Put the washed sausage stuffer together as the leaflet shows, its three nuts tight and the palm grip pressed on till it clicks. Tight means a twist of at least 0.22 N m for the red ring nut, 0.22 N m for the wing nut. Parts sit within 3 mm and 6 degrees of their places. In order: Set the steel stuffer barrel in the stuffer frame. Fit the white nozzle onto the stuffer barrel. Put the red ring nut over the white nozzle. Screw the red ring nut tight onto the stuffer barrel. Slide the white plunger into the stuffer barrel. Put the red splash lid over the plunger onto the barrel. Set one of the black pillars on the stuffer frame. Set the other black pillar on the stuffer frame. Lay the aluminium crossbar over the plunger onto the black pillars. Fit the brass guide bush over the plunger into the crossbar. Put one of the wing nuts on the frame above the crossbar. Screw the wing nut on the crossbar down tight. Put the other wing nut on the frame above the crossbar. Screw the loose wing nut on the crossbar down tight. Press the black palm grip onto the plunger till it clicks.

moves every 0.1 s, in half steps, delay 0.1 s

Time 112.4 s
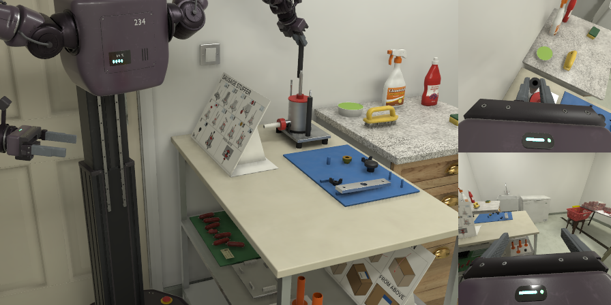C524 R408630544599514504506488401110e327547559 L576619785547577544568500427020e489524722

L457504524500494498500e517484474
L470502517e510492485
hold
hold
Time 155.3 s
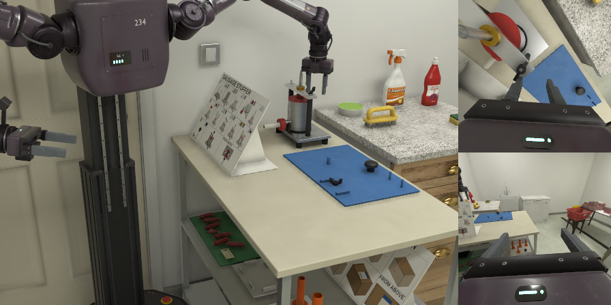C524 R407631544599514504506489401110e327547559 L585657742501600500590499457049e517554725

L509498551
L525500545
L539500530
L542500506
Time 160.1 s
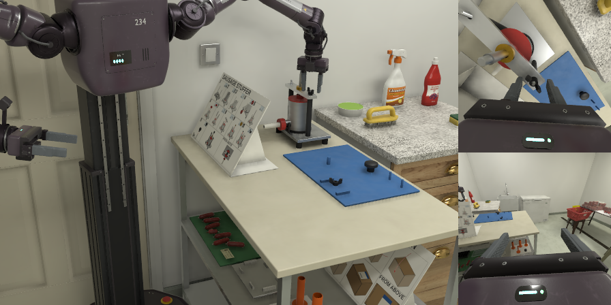C524 R408630544599514504506488401110e327547559 L582658751500600500590500457050e516554725

hold
hold
hold
L498498502500500500474
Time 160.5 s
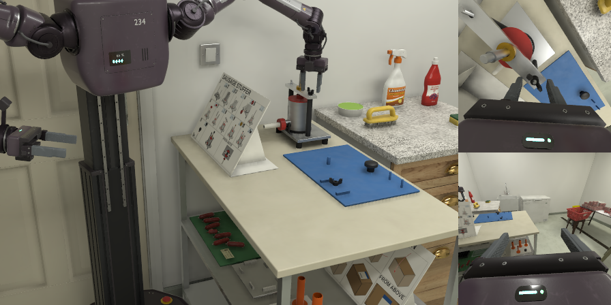C524 R408631543599514504506489401110e327547559 L582658750500600500590500457050e516554725

hold
L496498500
hold
hold
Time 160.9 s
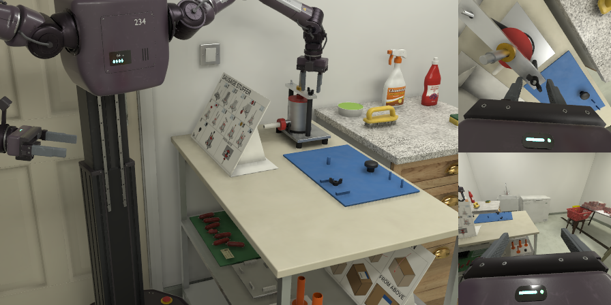C524 R408631544599514504506489401110e327547559 L582658750500600500590500457043e517554725

hold
L498498500500508500500
L498498500500546500500
L498498500500586498500
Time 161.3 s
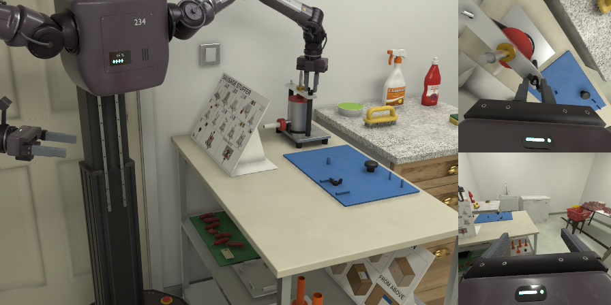C524 R408631544599514504506489401110e327547559 L582658750500600500587500450024e517553724

L498498500500604498500
L498498502500608500500
L498498502500608500500
L498498502500600500500
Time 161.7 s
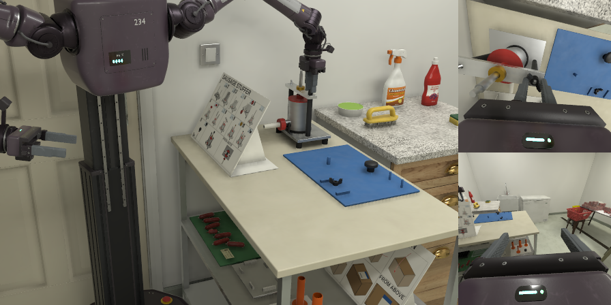C524 R408631544599514504506489401110e327547559 L582658750500600500535500406025e518550721

L498498500500564500500
hold
hold
hold
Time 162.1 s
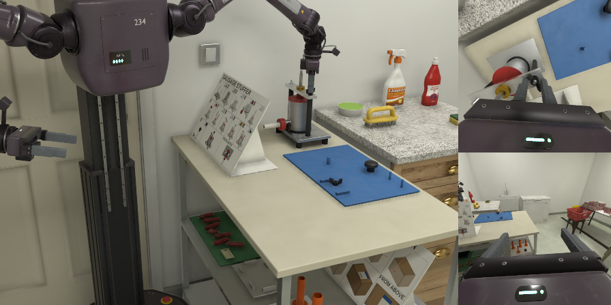C524 R408631544599514504506489401110e327547559 L582658750500600500489500401026e520548718

L498498500498504500507
hold
hold
hold
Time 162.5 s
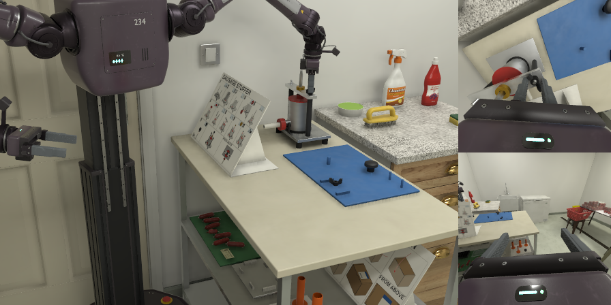C524 R408631544599514504506489401110e327547559 L582658750500600500489500401026e520548718

hold
hold
L496494502
L496478502
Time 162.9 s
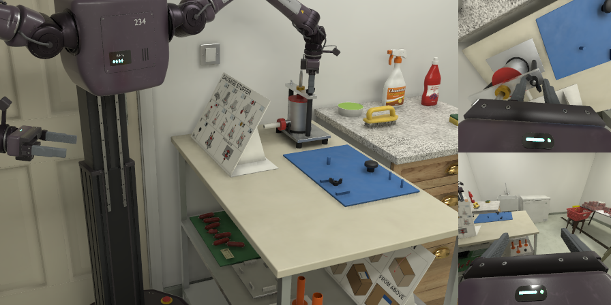C524 R408631544599514504506489401110e327547559 L582658750500600499488499401033e520548718

L498462496500502498500
L508462467501510492500
L515476433499518488500e478468498
L518500409497522486500
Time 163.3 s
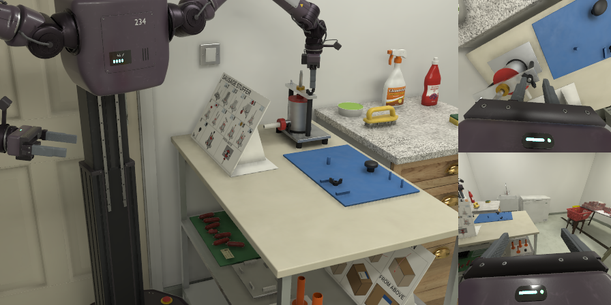C524 R408630544599514504506488401110e327547559 L584651745504600499482500402033e518543717

L517526399496522483494
L513544399496516485500
L509552400495510487500
L504558404495508491500
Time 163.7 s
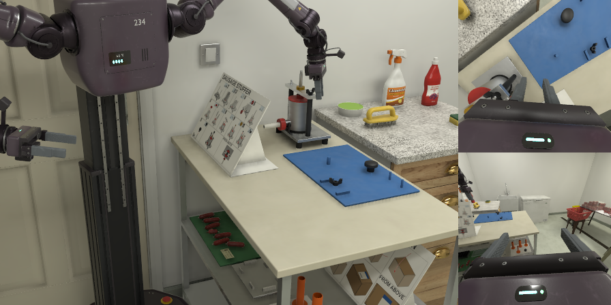C524 R408631543599514504506489401110e327547559 L588660720516599495468500405027e516542718

L504560404495506493500
L504560404497504494500
L502558404496502496500
L502556404496502498500
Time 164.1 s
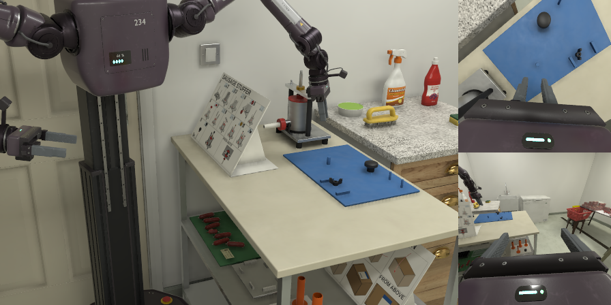C524 R408631544599514504506489401110e327547559 L589672701519598492465499406027e521549718

L504556404
L504556404500502500500
L504554404500504502500
L506552402502506502500
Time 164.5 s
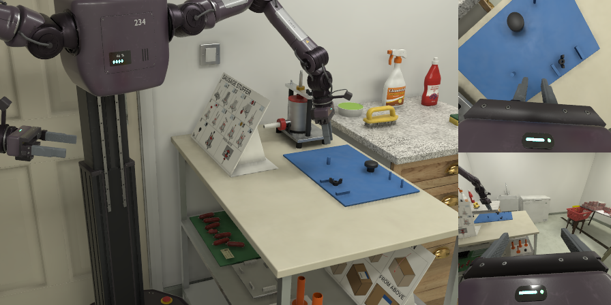C524 R408631544599514504506489401110e327547559 L590686676518598490463498407027e530569715

L506550404504506502500
L505542416504506502500
L503532434504506502500
L500518462
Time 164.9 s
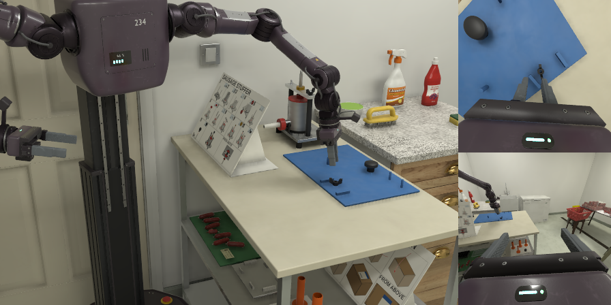C524 R408631543599515504506489401110e327547559 L591696659516598492459499409027e533587710

L497504488
hold
hold
hold
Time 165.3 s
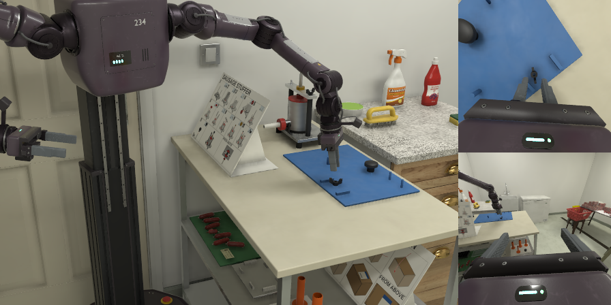C524 R407631544599514504506489401110e327547559 L591697656516598492458500409027e533593707

hold
hold
L500498502
hold
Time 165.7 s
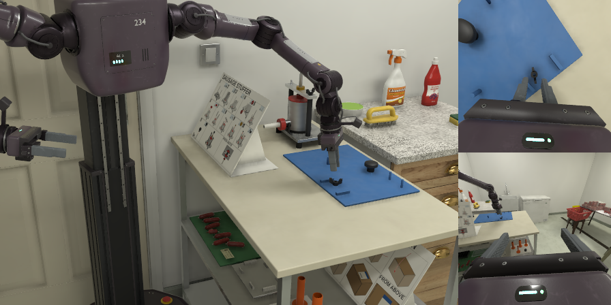C524 R408631543599514504506489401110e327547559 L592697656516598492458500409027e533593706

L498498502
hold
hold
L498510500
L500522500
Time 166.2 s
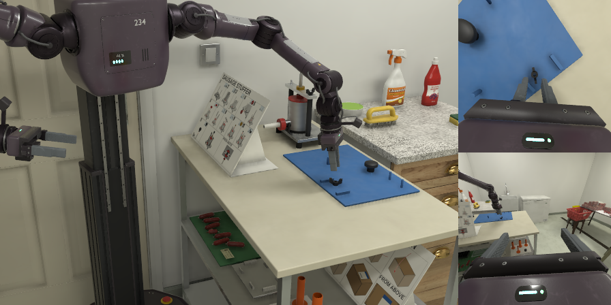C524 R407631544599514504506489401110e327547559 L592697656516598492458500409027e533593706

L502536498
L502546498
L502544498
L502534500
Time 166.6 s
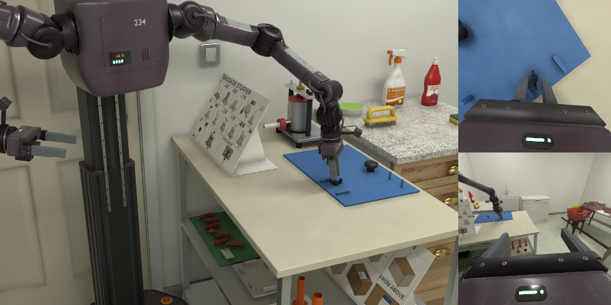C524 R408631544599514504506489401110e327547559 L592706655515599492458500409027e533599703

L502522500
L500514500
hold
L498500502
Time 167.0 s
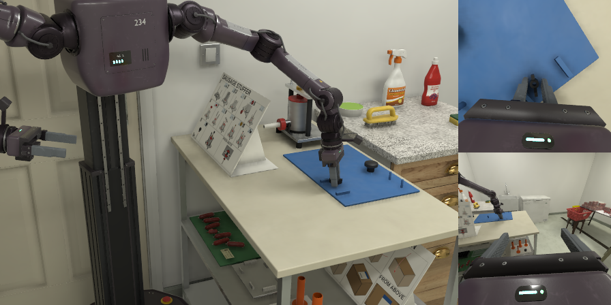C524 R408631544599514504506489401110e327547559 L593711655516598492458500409027e533603701

L498498502500500500482
L498498502
hold
hold
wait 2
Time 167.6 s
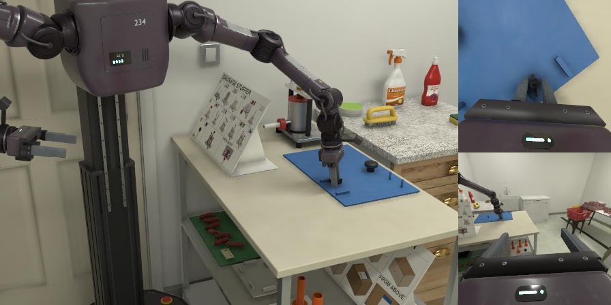C524 R407631544599514504506489401110e327547559 L593711655515599492458500409019e533603700

hold
hold
L498478504
L497458512
L490444541502502504500
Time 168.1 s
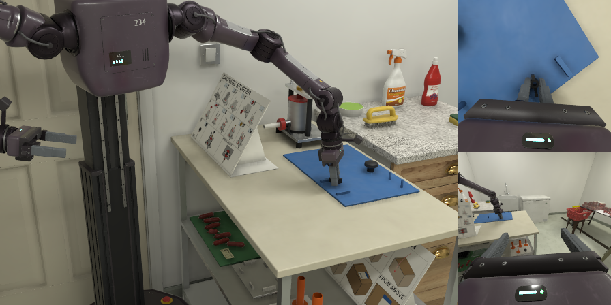C524 R408631543599514504506489401110e327547559 L593710655516598492458500409017e533602701

L482438571501504508500
L481436586501504510500
L478438590501504512500
L476438590503506512500
